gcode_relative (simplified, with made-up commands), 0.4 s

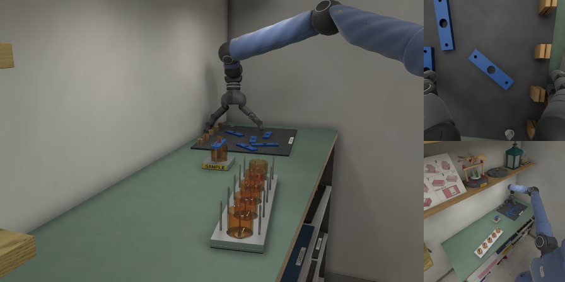R 196 -1122 16, 12 23 -97, 70 -71 -8, 152, tips 0 -119 157, 15 118 161, -15 118 160. Base. Camera 1080 323 415, -46 -85 -25, -88 47 0

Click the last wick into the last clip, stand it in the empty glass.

G91 G1 X12.8 Y12.2 Z0.4
